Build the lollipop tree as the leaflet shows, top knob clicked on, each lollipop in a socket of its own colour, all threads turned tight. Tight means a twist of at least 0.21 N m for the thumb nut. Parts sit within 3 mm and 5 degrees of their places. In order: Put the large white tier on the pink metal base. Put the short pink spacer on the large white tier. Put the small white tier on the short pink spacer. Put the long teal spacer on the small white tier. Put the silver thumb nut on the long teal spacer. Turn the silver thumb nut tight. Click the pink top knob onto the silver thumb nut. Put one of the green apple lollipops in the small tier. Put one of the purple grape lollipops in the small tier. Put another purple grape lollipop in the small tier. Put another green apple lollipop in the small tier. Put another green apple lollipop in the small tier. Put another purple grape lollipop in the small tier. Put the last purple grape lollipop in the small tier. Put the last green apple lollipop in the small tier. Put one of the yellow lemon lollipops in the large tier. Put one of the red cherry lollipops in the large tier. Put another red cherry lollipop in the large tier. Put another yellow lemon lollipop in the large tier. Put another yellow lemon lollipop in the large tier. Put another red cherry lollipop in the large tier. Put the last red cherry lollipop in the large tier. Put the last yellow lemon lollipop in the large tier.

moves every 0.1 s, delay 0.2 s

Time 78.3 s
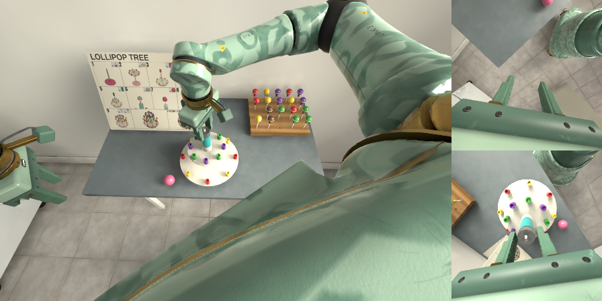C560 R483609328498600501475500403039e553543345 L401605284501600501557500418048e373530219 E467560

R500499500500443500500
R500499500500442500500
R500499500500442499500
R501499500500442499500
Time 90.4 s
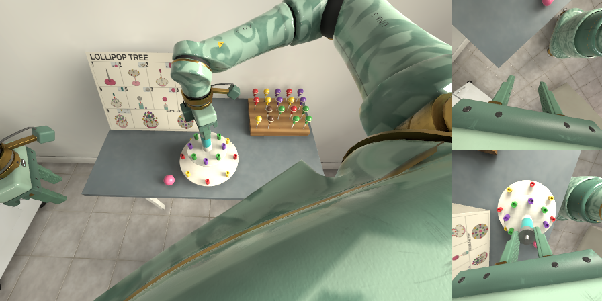C560 R483609328499600500524500403029e552540345 L401605284501600501557500418048e373530219 E467560

R498501499501553501500
R499501499501553501500
R499501499502553501500
R499501499502553501500
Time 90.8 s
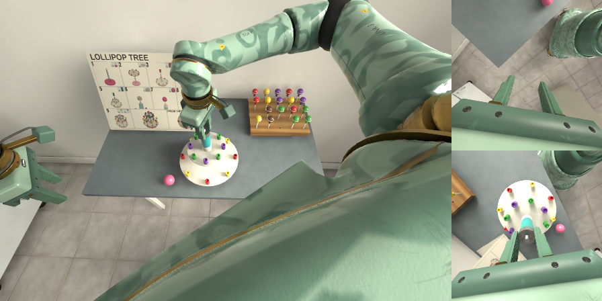C560 R483609328499600500448499415029e553545345 L401605284501600501557500418048e373530219 E467560

R499501499501554500500
R499501499500554500500
R499501499500553500500
R499501499500553500500
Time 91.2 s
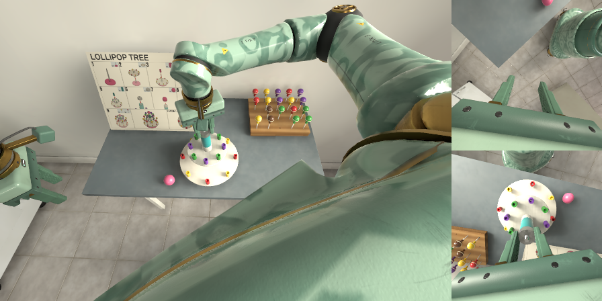C560 R483609328498600500403498477029e554551344 L401605284501600501557500418048e373530219 E467560

R500501498501553500500
R500501498501554500500
R500501498500554500500
R500501498500553500500
